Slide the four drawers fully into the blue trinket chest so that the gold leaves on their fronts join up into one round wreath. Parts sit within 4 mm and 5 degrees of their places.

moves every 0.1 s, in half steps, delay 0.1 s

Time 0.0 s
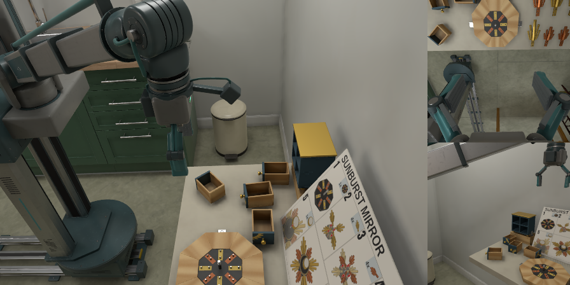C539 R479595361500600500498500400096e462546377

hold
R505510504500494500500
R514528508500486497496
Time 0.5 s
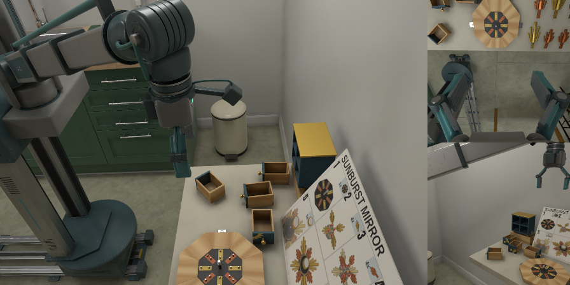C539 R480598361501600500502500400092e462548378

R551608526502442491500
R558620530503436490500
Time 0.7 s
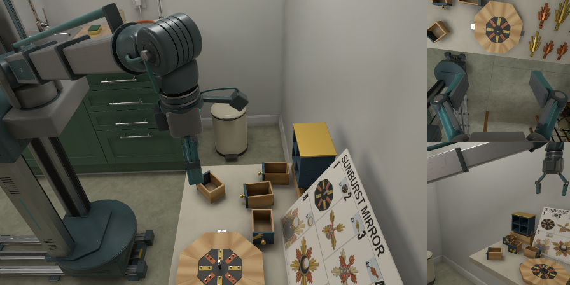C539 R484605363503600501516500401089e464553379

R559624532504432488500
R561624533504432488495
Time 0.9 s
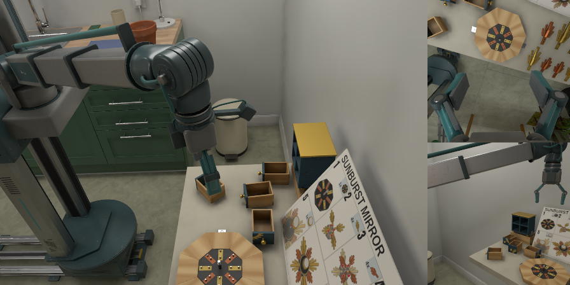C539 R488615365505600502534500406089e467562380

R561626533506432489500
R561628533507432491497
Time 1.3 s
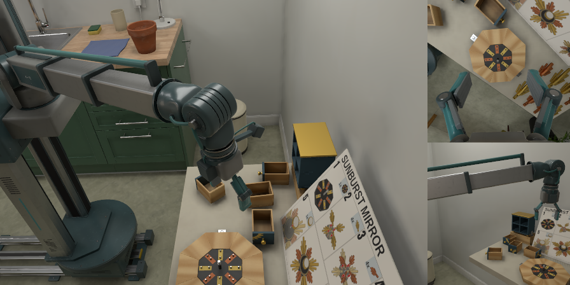C539 R498636371509599509568501426082e474581382

R558624533509432492500
R558626533511432493500
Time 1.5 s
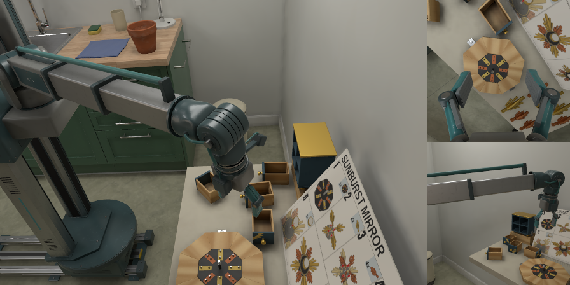C539 R503646374509599513581501441079e478590382

R556624532511432493500
R558622533511434496497
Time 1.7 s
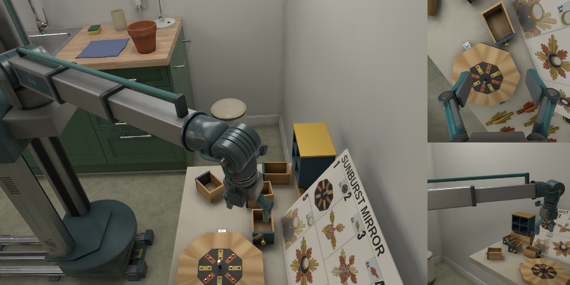C539 R508657376508598518591500458079e483600382

R552608528510442497500
R541586522508454499500
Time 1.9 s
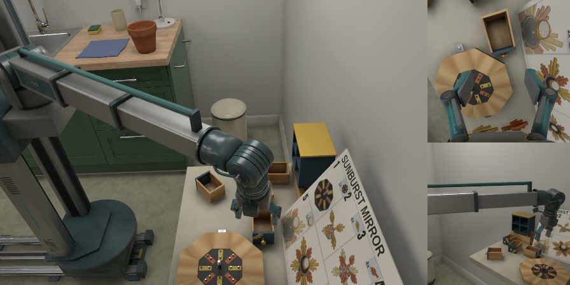C539 R513667379505597522597500476076e489609382

R524556514506470499500
R514528508504484498500
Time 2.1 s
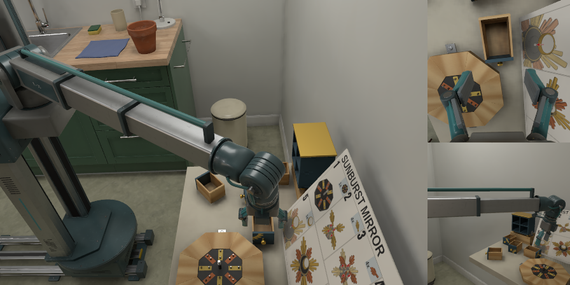C539 R516674381502597525599501489076e494617382

R505512504501494498500
hold
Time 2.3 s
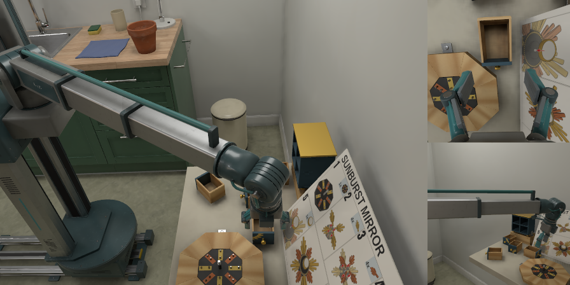C539 R517676381502597526600500493076e496620382

hold
hold
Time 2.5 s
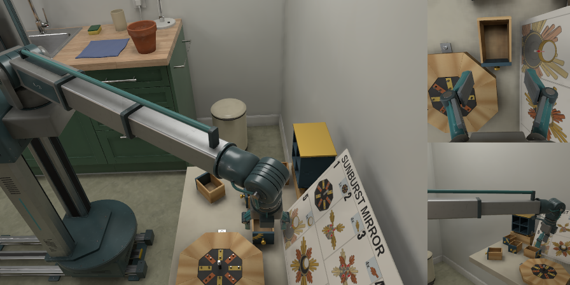C539 R517676381502597526600500493076e496620382

R497516510
R494534521
R494552526
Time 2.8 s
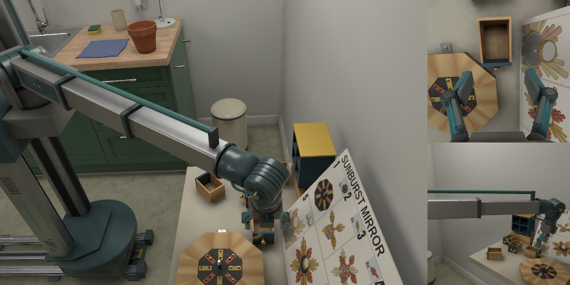C539 R517677382502597526600500493076e496621382

R496560525
R498560519
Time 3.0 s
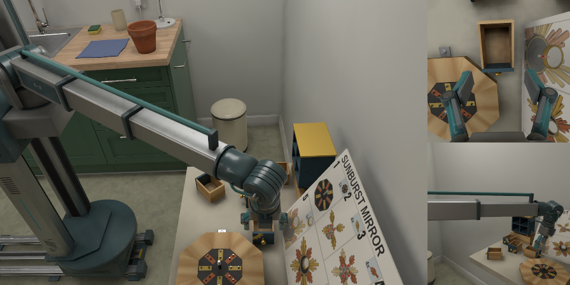C539 R517681384502597526600500493076e496625384

R499556514
R501538508
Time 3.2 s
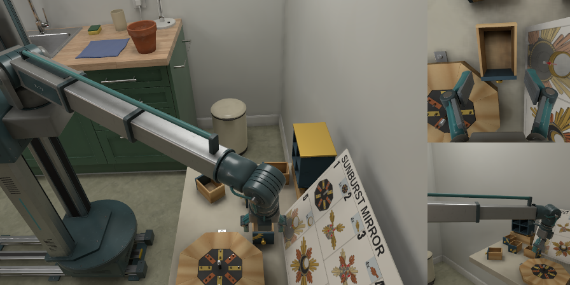C539 R516686386502597526600500493076e495629386

hold
hold
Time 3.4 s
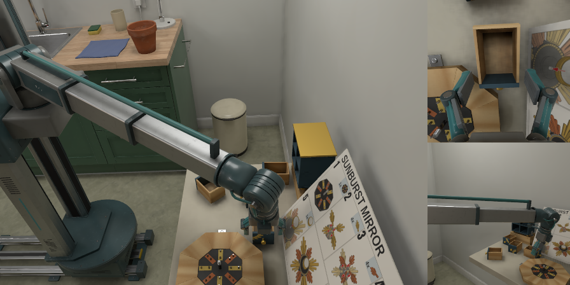C539 R516690387502597526600500493076e495633387

R499502502500500500470
hold
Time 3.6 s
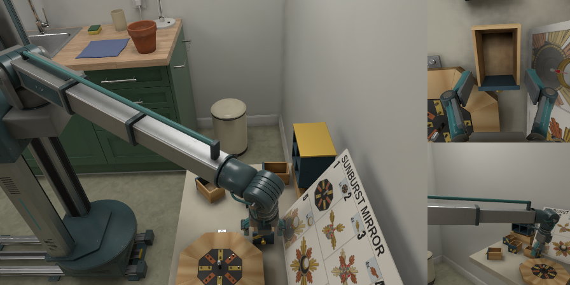C539 R517691387502597526600500493076e495633387

hold
R500500500
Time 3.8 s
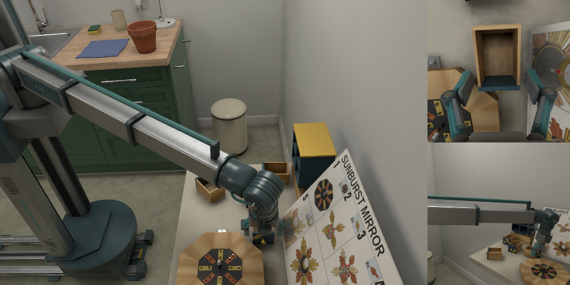C539 R516691387502597526600500493072e495633387

hold
hold
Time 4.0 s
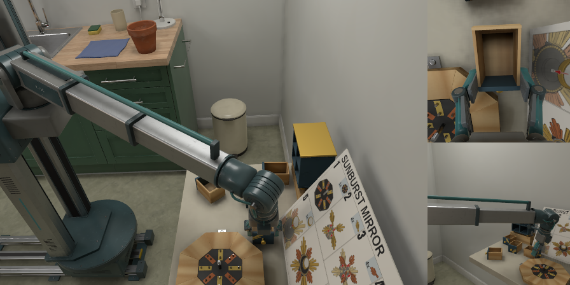C539 R516691387502597526600500493057e495633387

hold
hold
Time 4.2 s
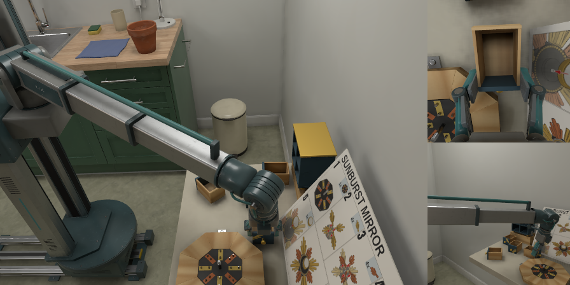C539 R516691387502597526600500493057e495633387

R500478500
R500452500
R501416506500506500500
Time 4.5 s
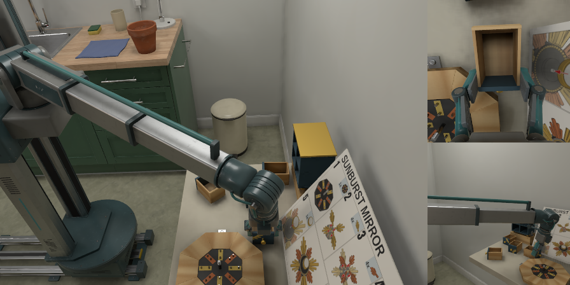C539 R516690387502597526600500493057e495633387

R503396515500516500500
R509404543500546500500
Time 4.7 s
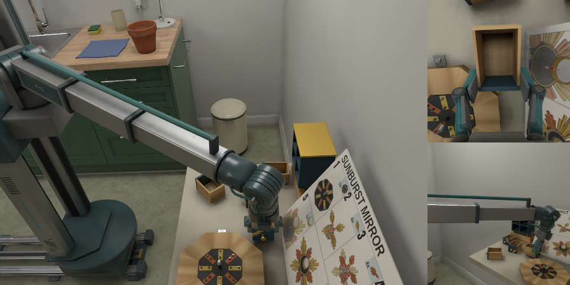C539 R516685387502597526600500492057e495628387

R515430571500578500500
R519462595500602500500
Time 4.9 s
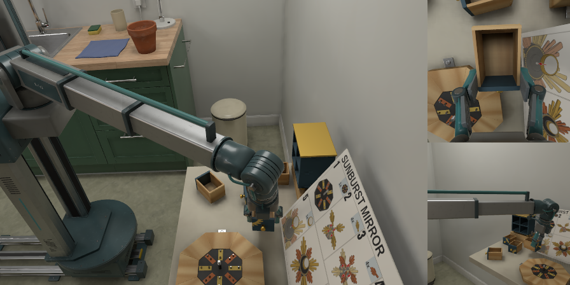C539 R517676389504597525599500484057e494620389

R523482603500614500500
R523494606501618498500
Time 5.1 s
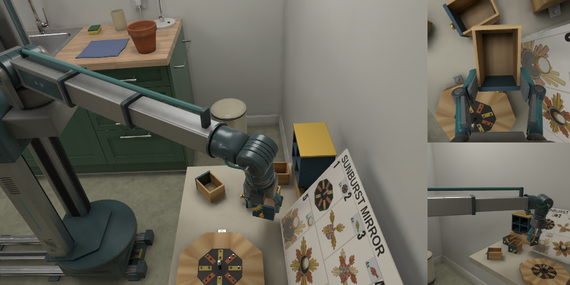C539 R519672396511597523591500458057e492616398

R523498606501620498500
R522498604501618498500
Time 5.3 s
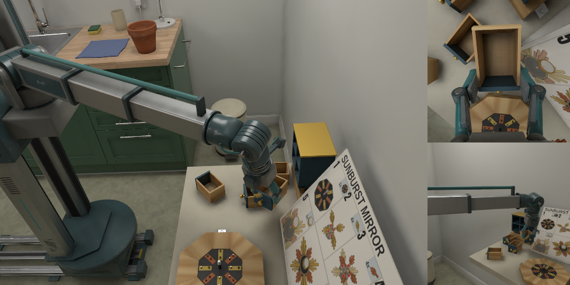C539 R521671405518597518572500430057e489615408

R520498600500614500500
R517498585500596500500
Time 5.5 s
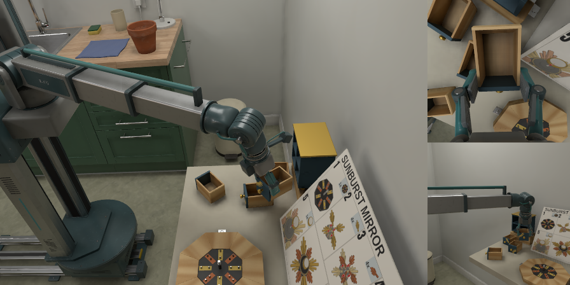C539 R522671414523597511544500410057e488615420

R513500564501574498500
R509500537501544498500
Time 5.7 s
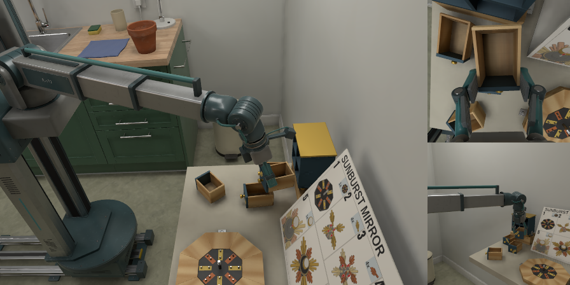C539 R524671422525597504516500401057e487615431

R503500518501522498500
R501500506
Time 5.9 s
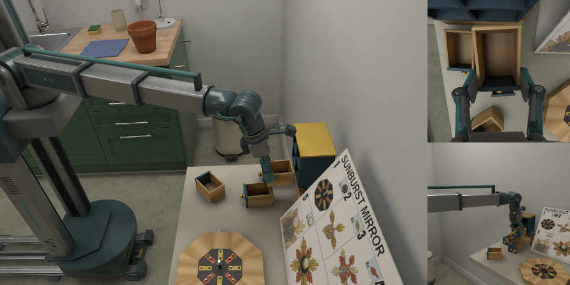C539 R525671426526597500499500400057e487615436

hold
hold
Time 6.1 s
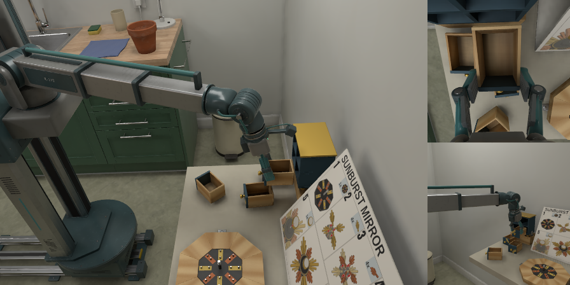C539 R525671426526597499496500400057e487615437

hold
R508500499500500503500
R518498499
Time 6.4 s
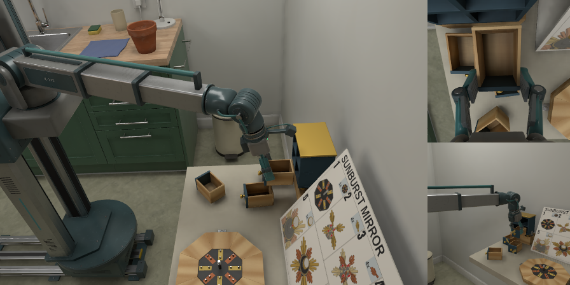C539 R525671426526597499496500400057e487615438

R526498500
R531500499499500502500
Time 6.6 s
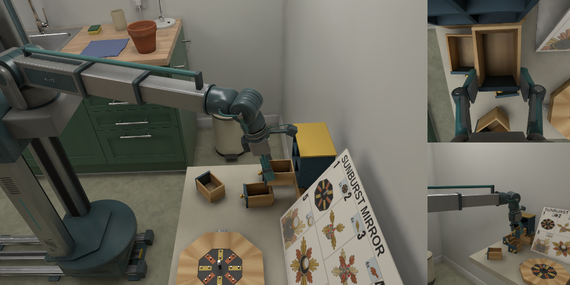C539 R526671426525597499496500400057e489615437

R540500498
R548500497
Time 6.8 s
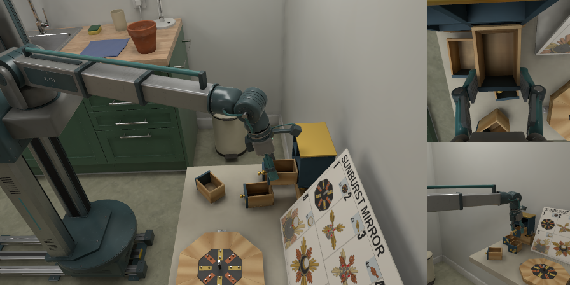C539 R528671426525597499496500400057e491615437

R555500498
R557500496
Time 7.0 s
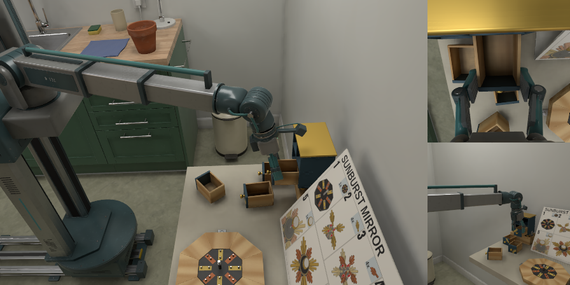C539 R532671426524597499496500400057e495615437

R548500497
R535500497500500500511
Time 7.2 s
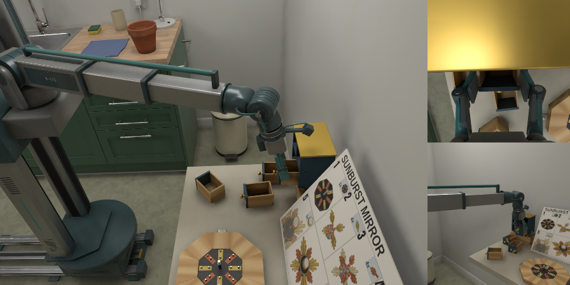C539 R537671426524597499496500400057e500615437

hold
hold
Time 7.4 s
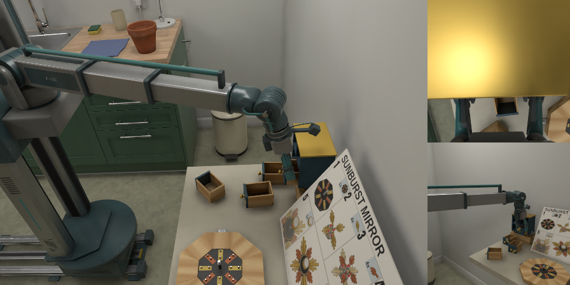C539 R540671426524597499496500400057e503615436

hold
R499500502
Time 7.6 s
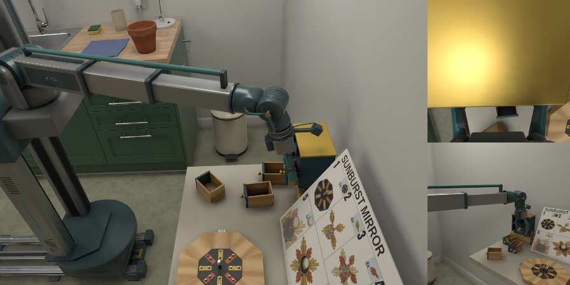C539 R541671426524597499496500400068e504615436

R483502502
R465506503501502498500
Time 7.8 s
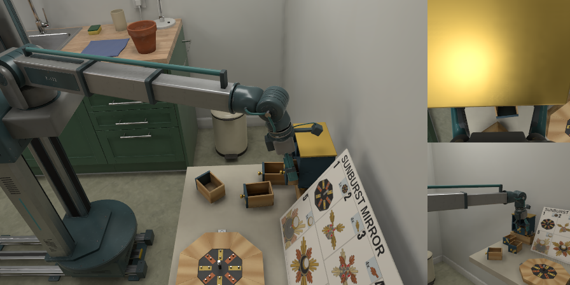C539 R541671426524597499496500400068e504615436

R453510501500502497500
R452510503
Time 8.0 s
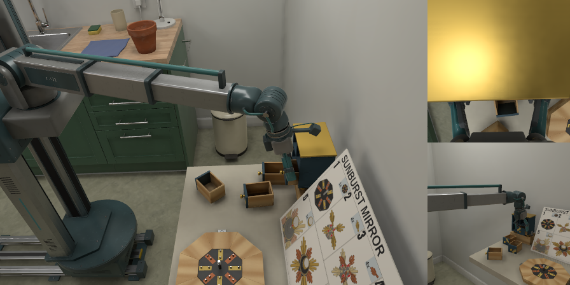C539 R539671426524597499496500400068e502615437

R463506501
R476504501
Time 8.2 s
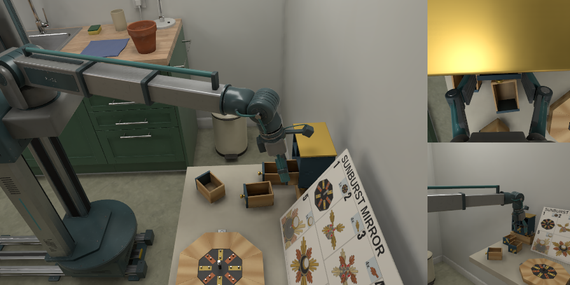C539 R535672426525597498495500400068e498616437

hold
hold
